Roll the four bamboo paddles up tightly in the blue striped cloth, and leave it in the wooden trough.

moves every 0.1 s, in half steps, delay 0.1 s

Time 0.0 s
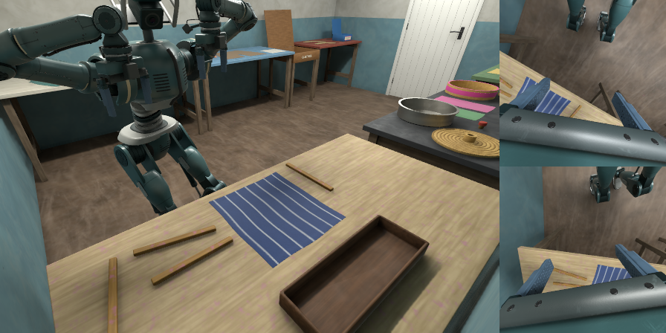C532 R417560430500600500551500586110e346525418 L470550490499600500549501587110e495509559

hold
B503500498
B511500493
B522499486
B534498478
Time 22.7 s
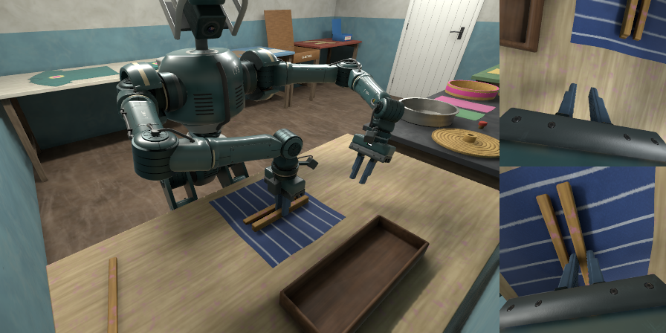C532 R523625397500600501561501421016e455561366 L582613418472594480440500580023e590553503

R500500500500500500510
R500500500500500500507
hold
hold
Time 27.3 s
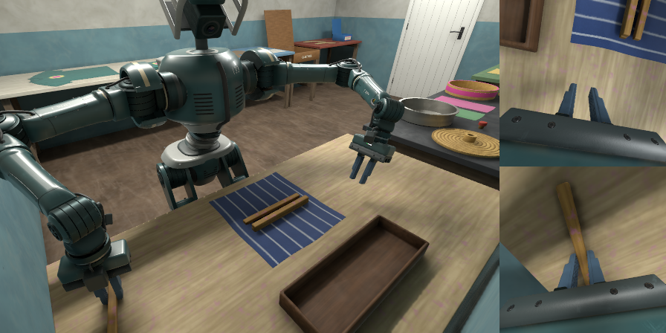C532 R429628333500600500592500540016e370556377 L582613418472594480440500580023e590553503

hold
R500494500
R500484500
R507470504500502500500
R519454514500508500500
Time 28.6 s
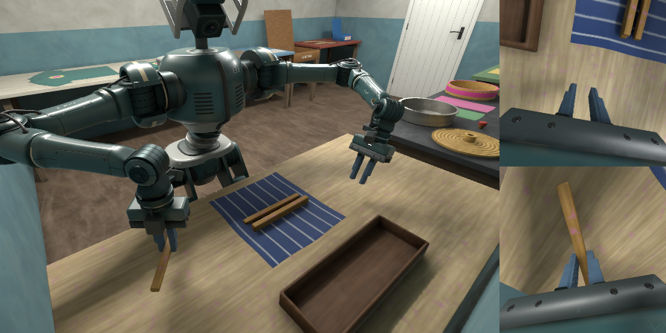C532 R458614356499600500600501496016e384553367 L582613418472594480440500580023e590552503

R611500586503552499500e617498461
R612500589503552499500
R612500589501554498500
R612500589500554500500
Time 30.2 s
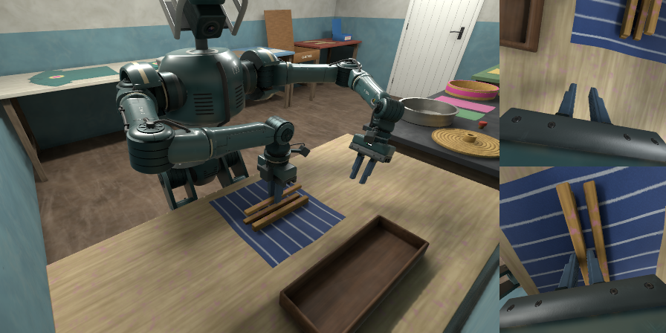C532 R518619403500600500560501420016e454557365 L582613418472594480440500580023e590553503

R500516500
R497522501
R499522502
R500520500
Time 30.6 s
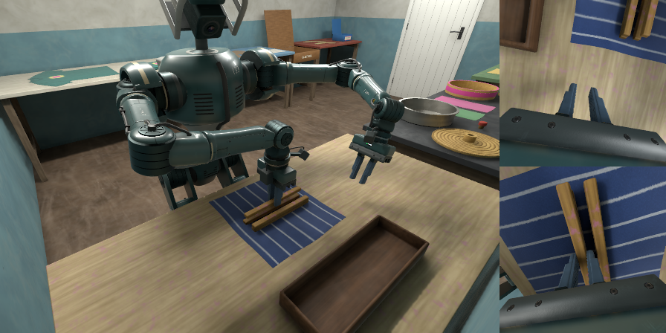C532 R518623404500600500560501420016e454559365 L582613418472594480440500580023e590553503

R501514498
hold
R500502500
hold
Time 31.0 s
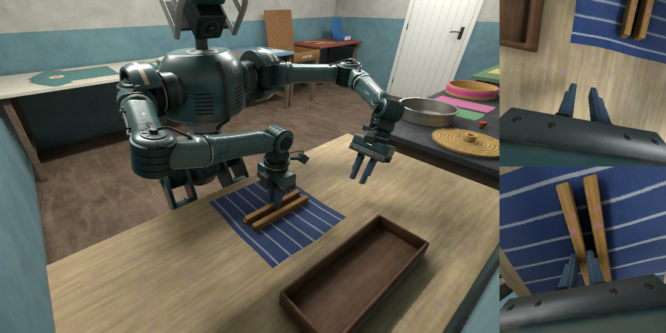C532 R518625403500600500560500420016e454560366 L582613418472594480440500580023e590553503

hold
R500500500500500500510
R500500500500500500507
hold
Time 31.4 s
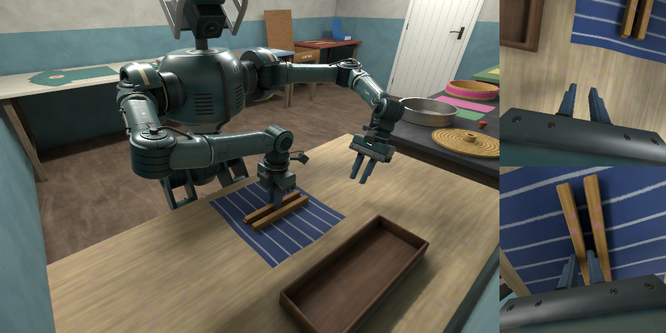C532 R518625403500600500560500420022e454560366 L582613418472594480440500580023e590553503

hold
R500494500
R500484500
R502476497
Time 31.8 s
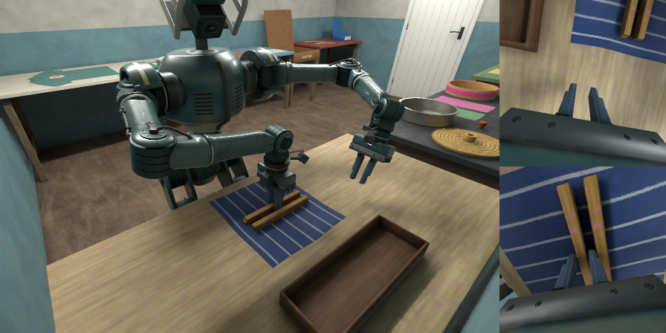C532 R518624403500600500560501420023e454559365 L582613418472594480440500580023e590553503

R506476490
R511480486
R512488484
R510494487
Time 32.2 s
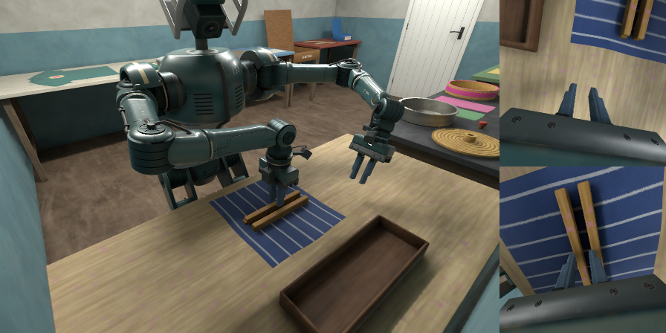C532 R520620401499600500560501420023e454557365 L582613418472594480440500580023e590553503

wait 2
R500500500
hold
R500500500498500499540
R500500500498500499540
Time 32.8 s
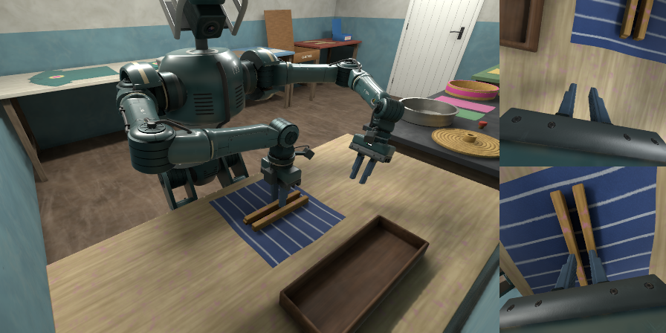C532 R521619400499600500560501420023e454557365 L582613418472594480440500580023e590553503

R500500500500500500539
hold
hold
hold
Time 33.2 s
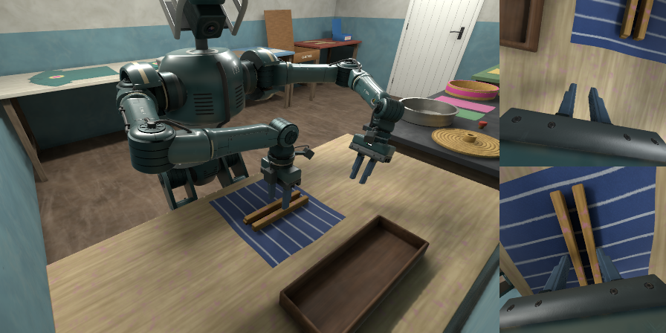C532 R521619400500600500560500420057e454557365 L582613418472594480440500580023e590553503

hold
hold
R500504500
R500512500
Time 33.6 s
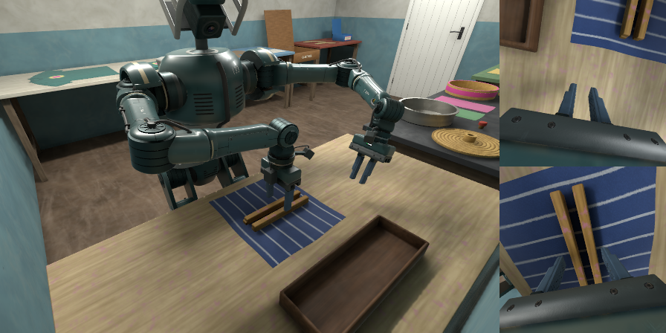C532 R521619400500600500560500420064e454557365 L582613418472594480440500580023e590553503

R500522500
R500532500
R500534500
R500528500
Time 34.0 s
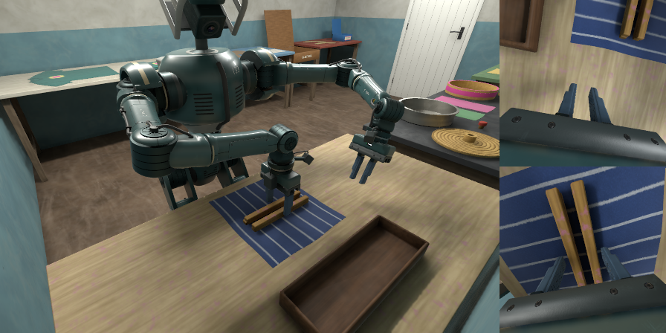C532 R521625400500600500560500420064e455560366 L582613418472594480440500580023e590553503

R500516500
hold
hold
hold
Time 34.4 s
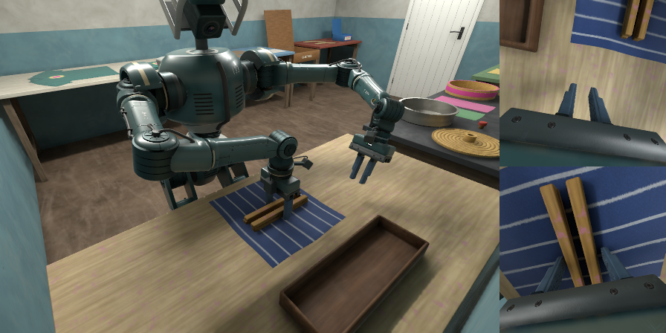C532 R521627400500600500560500420064e455561366 L582613418472594480440500580023e590553503

hold
R500500500500500500468
hold
hold
hold
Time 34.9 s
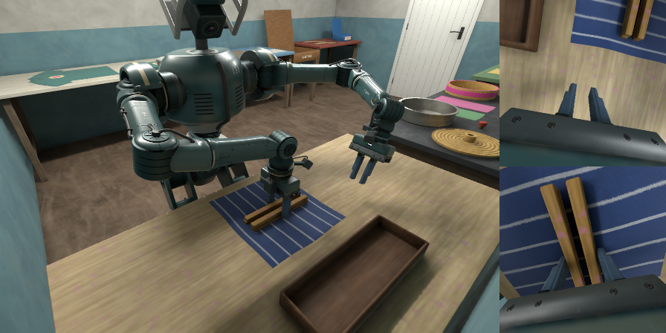C532 R521627400500600500560500420047e455561366 L582613418472594480440500580023e590553503

hold
hold
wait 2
R500500500500500500507 L500500500500500500518
hold
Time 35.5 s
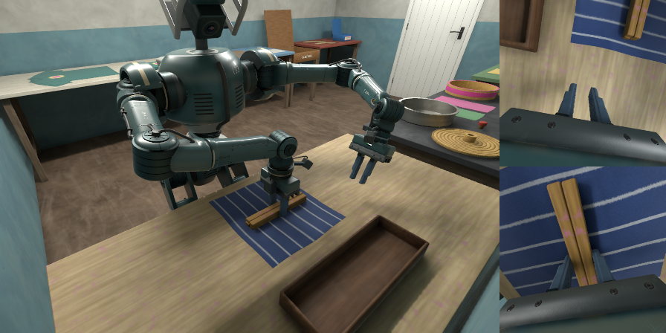C532 R521627400500600500560500420034e455561366 L582613418472594480440500580023e590553503

hold
hold
hold
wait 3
R500494500 L496502495
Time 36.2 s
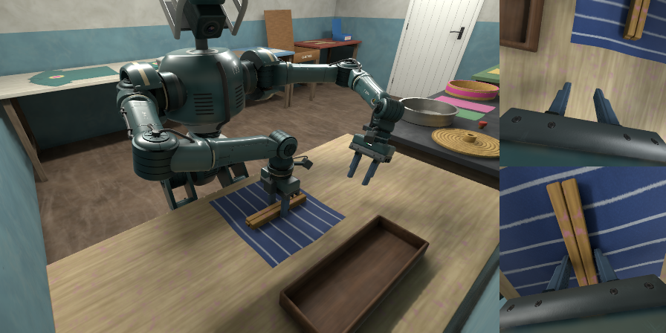C532 R521627400500600500560500420041e455561366 L582613418472594480440500580041e590553503

R500484500 L488504486
R501472494501500498500 L473508472
R501460487502500497500 L456512457e499498460
R502462466505500491500 L443516447e496500449
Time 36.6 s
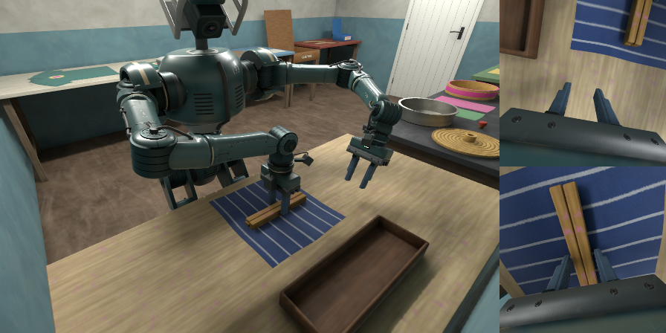C532 R521622399501600501560500420041e453558365 L577614413472594480440500580041e589553498

R503476441511500486500 L438518441e491502438
R504496420516500482500 L437520438e487504436
R505504407515500479500 L436518436
R504510404516500477500 L437518438498498499500
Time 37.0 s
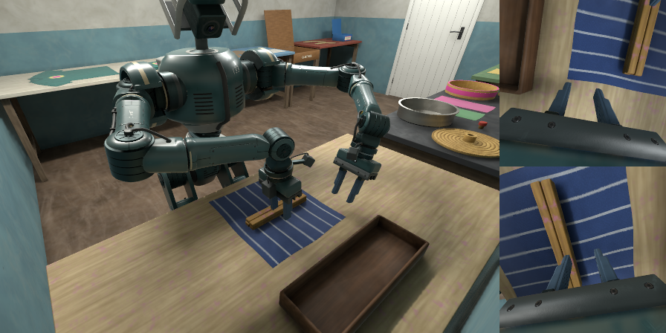C532 R522619387511599509560500420041e445559362 L566618402472594480440499580041e588553488

R506508405516500477500 L439518442
R505508419514500481500 L450516451
R505506442508500486500 L465510465
R503504469505500491500 L479504480
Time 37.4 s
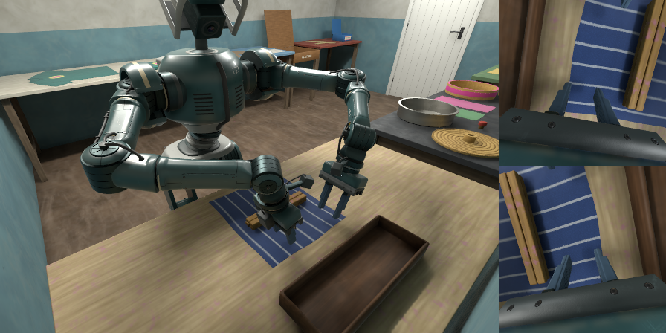C532 R523621369525595520561500420041e434564360 L555621391473594480439500579041e583555475

R501500487 L491502492
R499500497
hold
hold
hold
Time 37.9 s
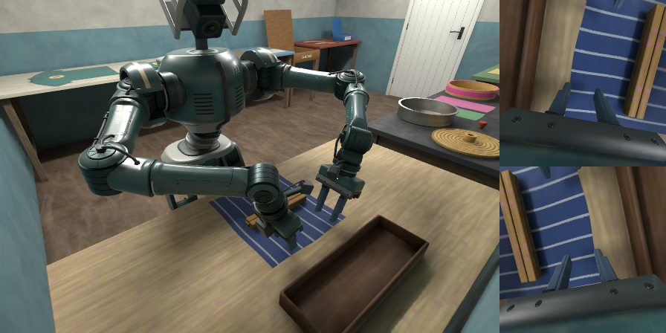C532 R523621366527594521561500420041e433565360 L553622389473594479439500579041e582556472

hold
hold
R501500503
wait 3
R500510500 L500508500
R497520501 L501520498
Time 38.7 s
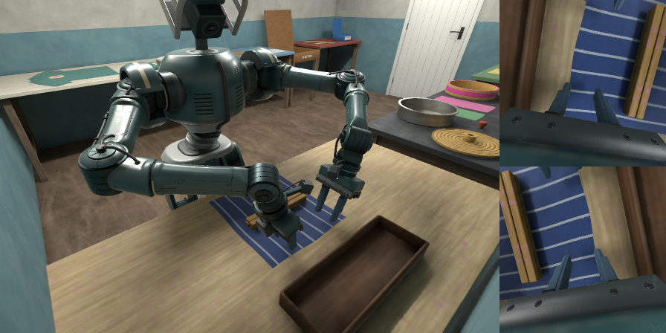C532 R523621366527594521561500420041e433565360 L553622389473594479439500579041e582556472

R497528501 L501528498
R497526501 L500528500
R500520500 L500520500
R500514500 L500514500
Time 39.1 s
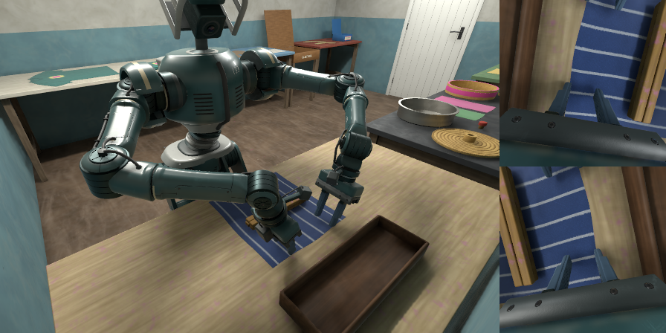C532 R522626367527594521561500420041e432567360 L553626389473594479439500579041e582558472

R500508500
L502506501
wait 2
R498506503499500502490 L498506503500500500490
R494504506499500502490 L496506507500500500490
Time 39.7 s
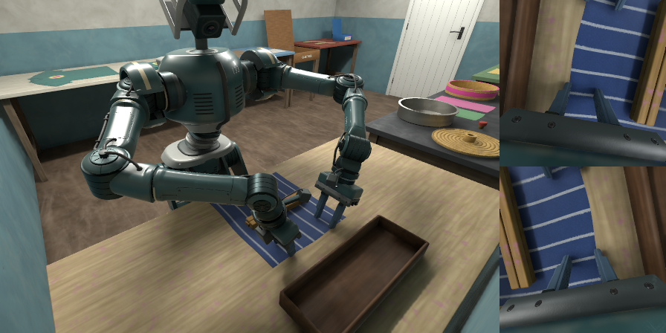C532 R523627367528594521561500420041e433568360 L553627389473594479439500579041e582559471

R492504509500500500490 L494504510500500500490
R491504511500500500490 L492504514502500501490
R489504514500500500490 L491504515502500501490
R490504513502500501490 L491504515501500498490
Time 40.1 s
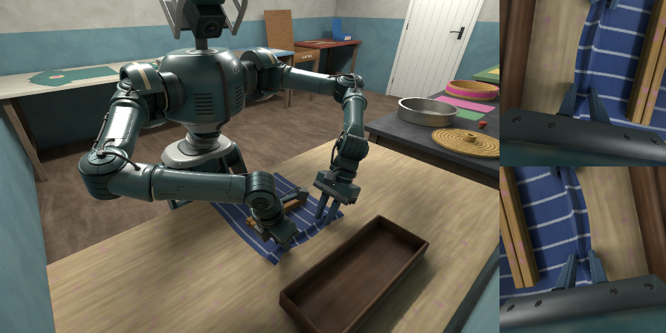C532 R521627368528594520561500420021e431568360 L552627390473594479439500579021e582559473

R492504509502500501492 L494504510501500498492
R495504504499500502495 L497504505500500500495
hold
R497504501502500501495
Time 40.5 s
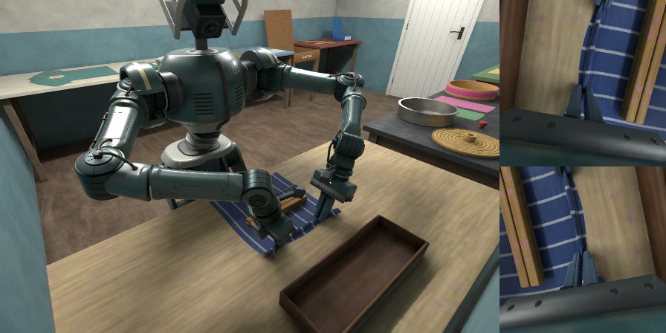C532 R520627370528594520561499420002e430568360 L550627392473594479439501579007e583558474

R497504501502500501500
hold
hold
R495490504 L497490505
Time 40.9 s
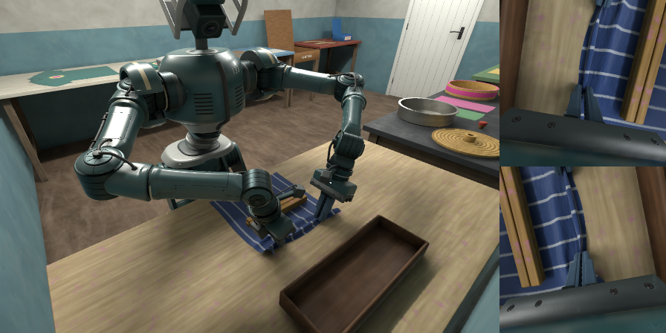C532 R520627370528594521561500420002e430568360 L550627392473594478439501579007e583558474

R492474509498500499500 L493474512499502497500
R487454518491500495500 L487454518494500494500
R480444525487500490500 L482444526487500490500
R476444532482500487500 L476444535482500487500e515456544
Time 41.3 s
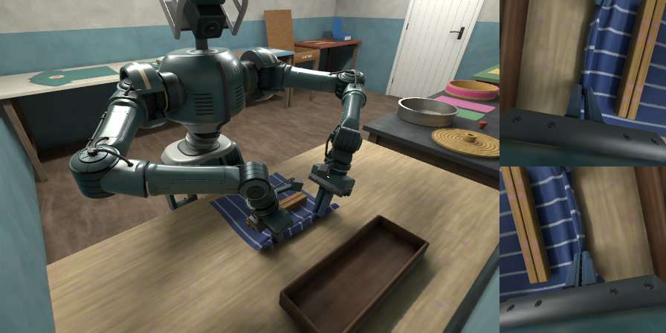C532 R518621373530594517560495421002e425564359 L548621395476594476439504579007e585554479

R470452538481500486500 L472452539481500486500
R466462545479500485500 L466464545481500486500
R463474550479500485500e456482499 L463476550479500485500
R462490552479500485500 L463490553479500485500
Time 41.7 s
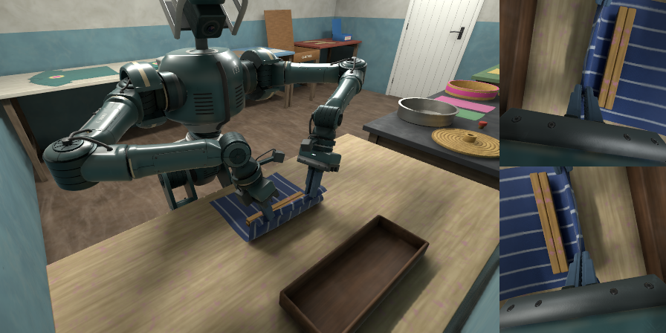C532 R513612380539592505559480422002e418561358 L543613402484592465441520578007e587548486

R459506552481500486500 L463502553479500485500
R462522547481500486500 L465520546482500484500
R469532540482498487500 L469530540482500487500
R478536529486500489500 L477536530486500489500
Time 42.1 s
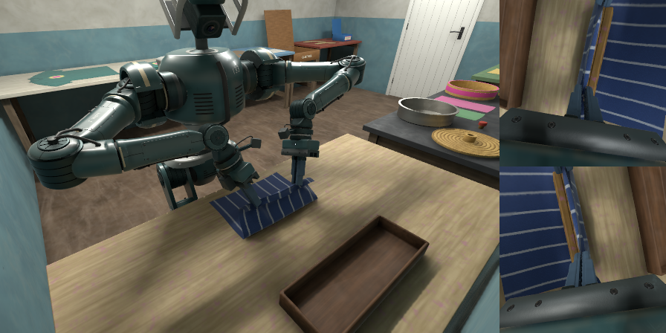C532 R505613390549587492556462426002e411562359 L535613413495587451444538574007e588549492

R486536519491500492500 L486536519490500494500
R491530511 L491530511495500497500
R495520504 L497520505
R499510502 L499510502
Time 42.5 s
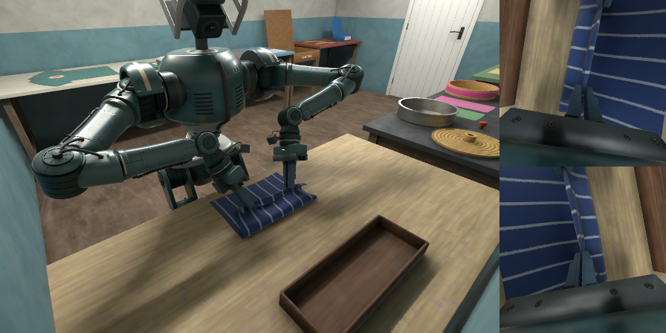C532 R501620395554583486553453429002e409568360 L531620417499583444446547570007e589557493

R500504500
hold
hold
R500500500500500500539 L500500500498500499534
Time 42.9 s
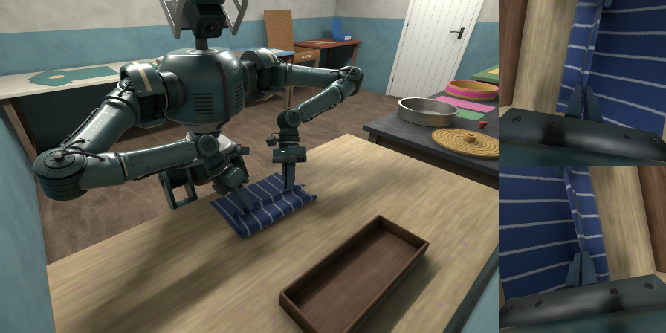C532 R501621395554583486553453429002e409569360 L531621418499583444446547570007e589557493

hold
hold
hold
hold
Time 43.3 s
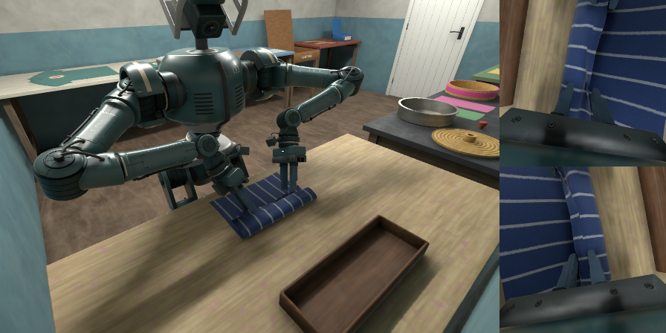C532 R501621395554583486553453429024e409569360 L531621418500583444446547570036e589557493

hold
hold
hold
R498500503501500503500 L498500503503500502500
R492500509506500506500 L492500509509500505500e502484497
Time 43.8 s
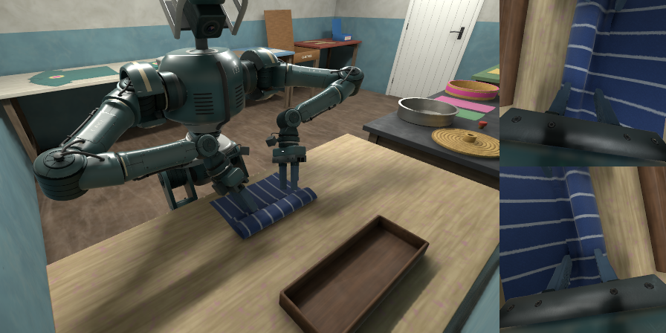C532 R501621395554583486553453429041e410568360 L531621418499583444446547570041e589557493

R485498521516500512500 L485498521516500512500
R475498534525500517500 L474498536525500517500
R465500546530500523500 L466500547531500521500
R458500554532500524500e504484498 L460502555532502524500
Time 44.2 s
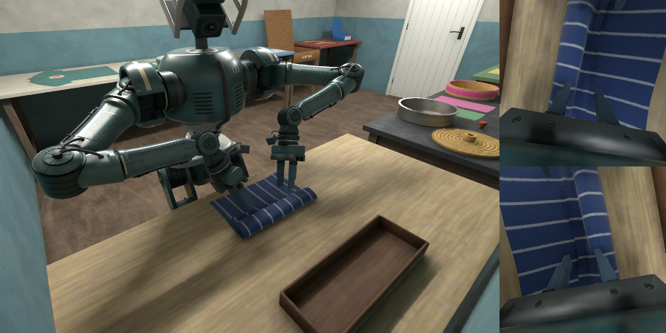C532 R497621400545589497557468424041e410566360 L527621423491589455442532575041e589553493

R456500557530500523500 L455502559529502522500
R455502559525500520500 L454502561525500520500e500496500
R461502553521500515500 L461502553523500516500
R472502539514500511500 L472502539516500512500
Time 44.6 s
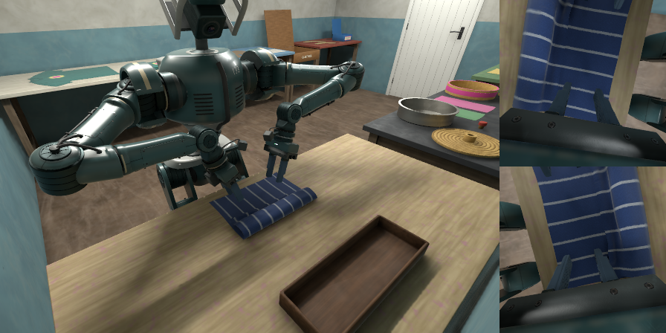C532 R489621411532594513560491421041e410565360 L519621434478593472440510579041e589553493

R484502523509500508500 L484502523510500506500
hold
L499500502
hold
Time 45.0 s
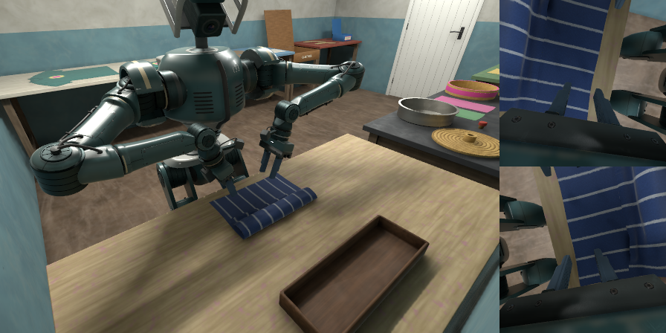C532 R485621416527594520560500420041e410565360 L515621439473594480439500580041e589553493

R500500500
R501506498 L501506498
R503516495 L503516495
R504524493 L503524495
R504528493501500498500 L503530495
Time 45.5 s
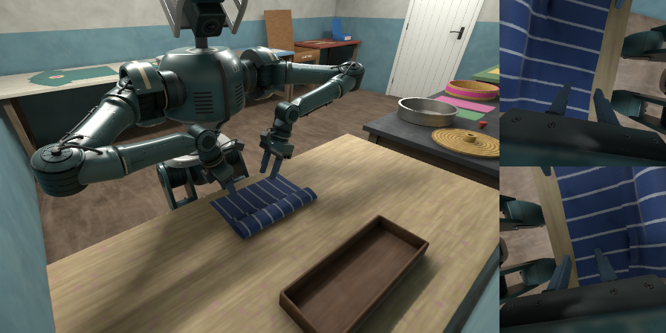C532 R485623416527594520560500420041e410566360 L515623439473594480439500580041e589554493

R503528495 L502528497
R501520498 L501520498
R500512500 L501510498
R500508500
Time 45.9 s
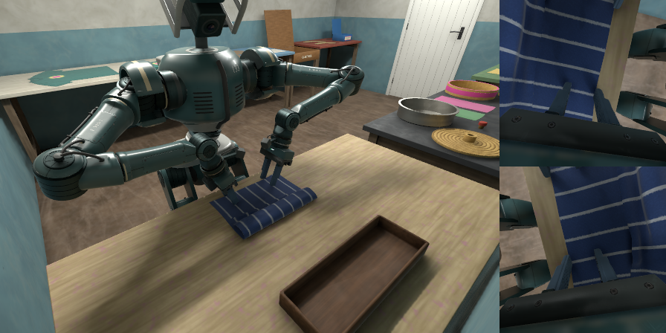C532 R486628415528594521560500420041e409569361 L516628438473594479440500580041e588557492

L500508500500500500500
hold
hold
R501506498499500502490 L502506497500500500490
R504506493499500502490 L504506493500500500490
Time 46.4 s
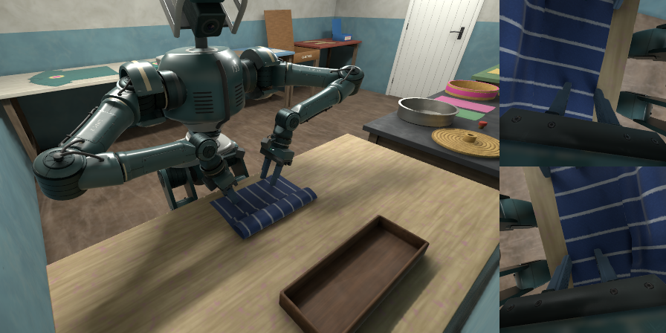C532 R486628415528594521560499420041e409569361 L516628438473594479440500580041e588557493

R509506489502500501490 L509506489500500500490
R510506487502500501490 L511506486500500500490
R511506486500500500490 L514506485500500500490
R508506486499500502490 L513506487500500500490
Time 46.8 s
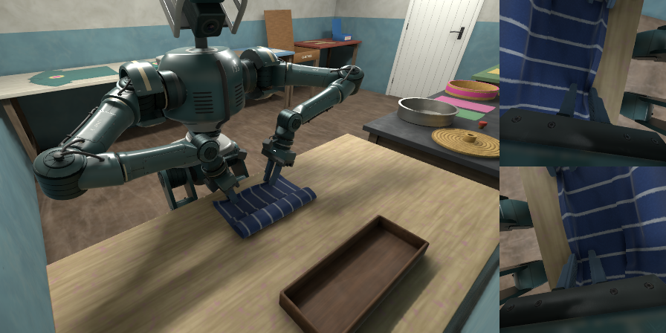C532 R488628413528594521561500421019e409568360 L517628436472594479440500580019e588557493

R507506488499500502491 L511506490501498498490
R503506495499500502494 L506506494501498498494
R502506497500500500495
R499506497
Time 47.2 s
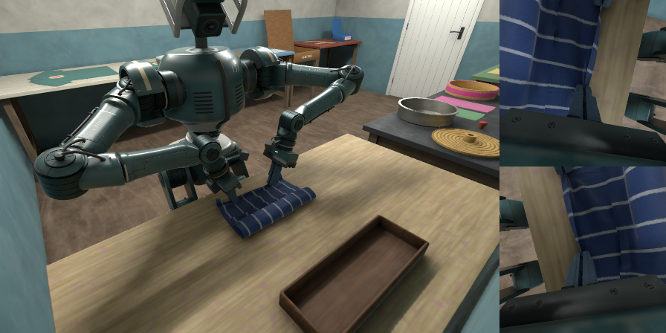C532 R489628412528594521561500421002e410568360 L518628434473594479439500580003e588556492

hold
hold
R501490494 L505490496
R507472488501502503500 L508472491502500501500
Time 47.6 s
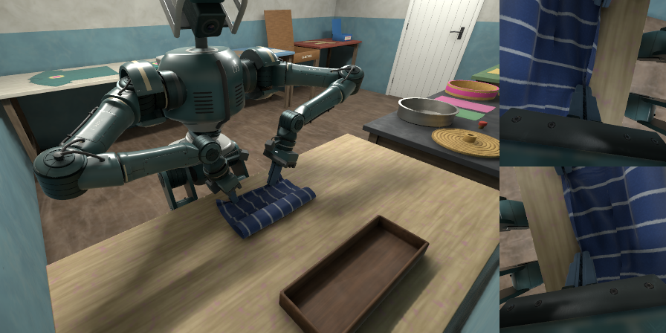C532 R489627411528594521561500421002e410568360 L519627434473594479439500580003e588556492

R514450481504502505500e505490496 L515450483505500503500e500464500
R517436475508500507500e510464492 L521436477510500506500
R521434469513500510500 L526432469514500508500
R528438461516500512500 L529438464517500510500
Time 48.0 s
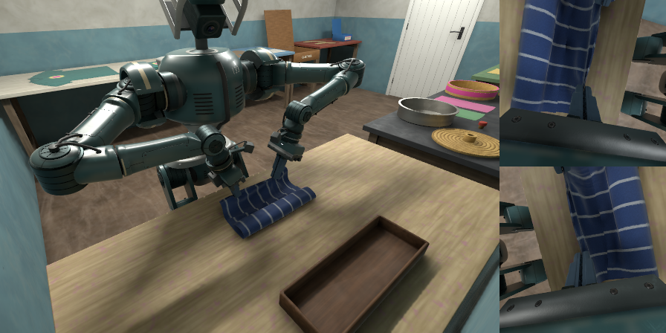C532 R492615407524594526560507420002e412562359 L522615429469594485439493579003e588549492

R533448457518500513500 L533448457518500513500
R537456450516500512500 L536458452518500513500
R540470445516500512500 L540470445516502512500
R544482440516500512500 L542482442516502512500
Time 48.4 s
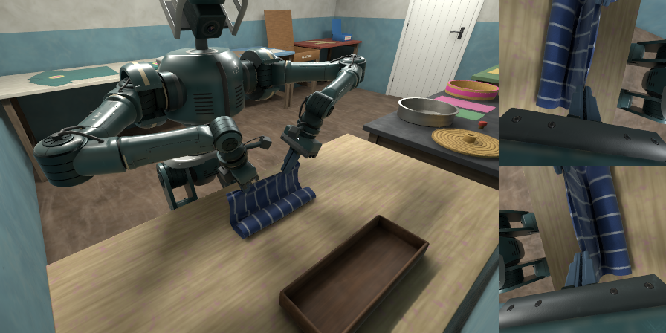C532 R499606398516592536559520422002e416559358 L529606421461592495441479578003e588547489

R545498438515500514500 L544498440516500512500
R545512441515500514500 L545514441517498510500
R542530446514500511500 L542530446517498510500
R536542452514500511500 L536540452514500511500
